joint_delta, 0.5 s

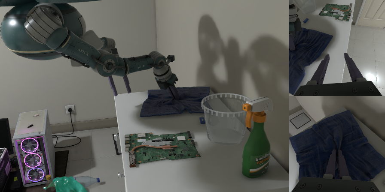R joints 41 -16 -14 44 10 -57 157, 488 38 978, 41 36 -84, 65 -76 0, 6. L joints 15 51 -45 122 -115 56 -30, 265 66 1019, 15 -63 -76, -97 -23 0, 50. Torso joints 737. Camera 124 -1236 1512, 16 91 -37, 98 -20 -6

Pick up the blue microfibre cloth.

R471554508861548185498498 L499500499499499499499500
